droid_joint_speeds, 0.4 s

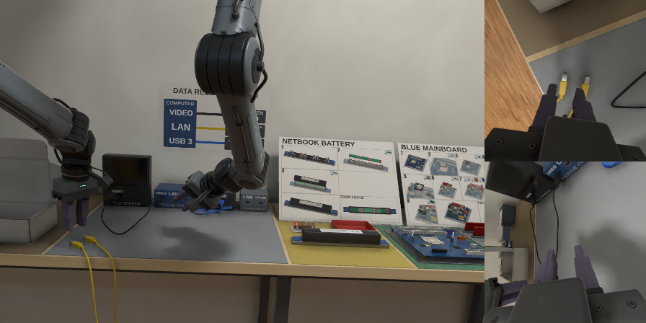R joints -26 -9 17 76 -52 -11 16, 270 -84 102, 56 63 -54, 14 -71 -69, 27. L joints -33 1 -20 93 30 -57 51, 176 174 65, 5 9 -99, 86 -52 0, 26. Torso joints 727. Base. Camera -668 -209 411, 98 -4 -19, -3 -100 5

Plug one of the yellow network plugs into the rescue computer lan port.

[0.00, 0.00, 0.00, 0.00, 0.00, 0.00, 0.00, 0.71, 0.11, -0.10, 0.19, -0.33, -0.22, 0.19, 0.12, 0.73, 0.000, 0.000, 0.000, 0.000]
